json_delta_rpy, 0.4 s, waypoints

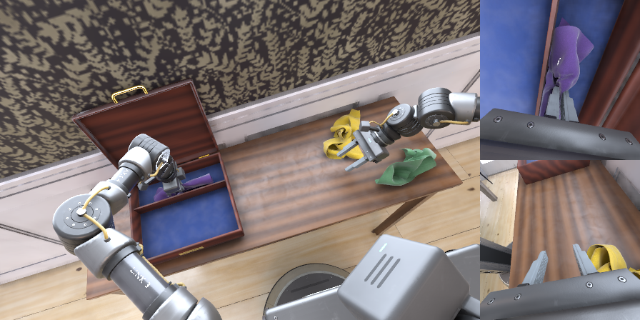R 476 -194 84, 0 70 -71, 100 -1 0, 50. L 588 377 48, 6 0 -100, 100 1 6, 5. Base. Camera 128 145 883, 51 -1 -86, -26 -95 -15

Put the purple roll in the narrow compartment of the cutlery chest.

{"right": {"position": {"x": -0.1, "y": 0.0, "z": 0.0}, "rotation": {"roll": -0.2, "pitch": -0.1, "yaw": 0.0}}, "left": {"position": {"x": -1.0, "y": -0.1, "z": -16.0}, "rotation": {"roll": -0.3, "pitch": -1.7, "yaw": 0.0}}}
